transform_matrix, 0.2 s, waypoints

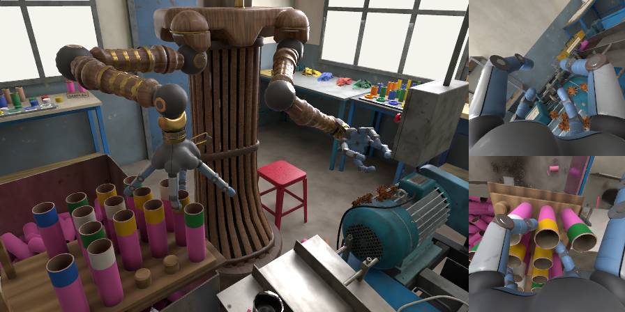R 601 -476 1093, 0 1 -100, 89 -46 0, 54, tips 0 -37 178, 146 0 158, 0 36 179, -146 0 158. L 644 246 1085, 97 -26 0, -26 -97 0, 79, tips 0 50 179, 49 0 179, 0 -49 179, -49 0 179. Base. Camera 1321 -666 1598, -80 40 -45, 44 90 1
right matrix: 0.459 0.889 0.000 0.601 0.889 -0.459 0.006 -0.476 0.006 -0.003 -1.000 1.093; gripper: 0.054; thumb: 0.000 -0.037 0.178; index: 0.146 0.000 0.158; middle: 0.000 0.036 0.179; ring: -0.146 0.000 0.158
left matrix: 0.000 -0.256 0.967 0.644 0.000 -0.967 -0.256 0.246 1.000 0.000 -0.001 1.085; gripper: 0.079; thumb: 0.000 0.050 0.179; index: 0.049 0.000 0.179; middle: 0.000 -0.049 0.179; ring: -0.049 0.000 0.179
base: 0.000 0.000 0.000

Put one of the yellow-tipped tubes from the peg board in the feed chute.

right matrix: 0.451 0.892 0.002 0.602 0.892 -0.451 0.005 -0.476 0.005 -0.001 -1.000 1.093; gripper: 0.046; thumb: 0.000 -0.034 0.178; index: 0.145 0.000 0.158; middle: 0.000 0.031 0.179
left matrix: 0.000 -0.256 0.967 0.644 -0.001 -0.967 -0.256 0.246 1.000 -0.001 0.000 1.085; index: 0.050 0.000 0.179; middle: 0.000 -0.050 0.179; ring: -0.050 0.000 0.179
base: 0.001 0.000 0.000
